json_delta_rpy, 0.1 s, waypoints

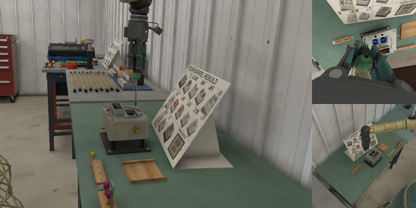R 690 194 271, -1 -1 -100, -1 -100 1, 31. Base. Camera 1010 -857 413, -21 94 -26, 97 24 6

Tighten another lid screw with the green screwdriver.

{"arm": {"position": {"x": -1.6, "y": -2.4, "z": -0.3}, "rotation": {"roll": 0.3, "pitch": 0.2, "yaw": 39.1}, "grip": 0.00}, "base": {"forward": 0.1, "left": 0.0, "turn_left": 0.0}}
